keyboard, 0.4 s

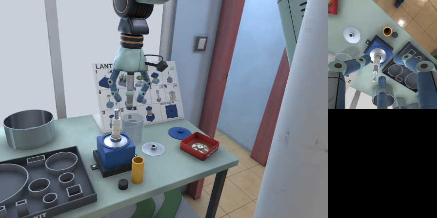R -75 245 583, 0 100 0, -78 0 -62, 51, tips 0 -33 146, 29 17 147, -29 17 147. Camera 503, 4 41 91, 99 -10 0

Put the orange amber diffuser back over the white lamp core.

> d32 f82 s30 q8 x1
